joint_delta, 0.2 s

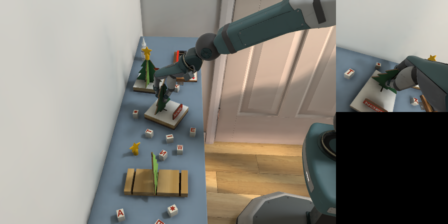R joints 4 13 108 18 18, 628 -11 70, 10 18 -98, 95 -30 4, 0, tips 15 40 125, 21 53 125, 7 53 126. Torso joints 489. Base. Camera 428 679 660, 19 -71 -67, -97 -25 -1

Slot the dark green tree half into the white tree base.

R501498499501500501t504536480i498477487m499486492 B500500500
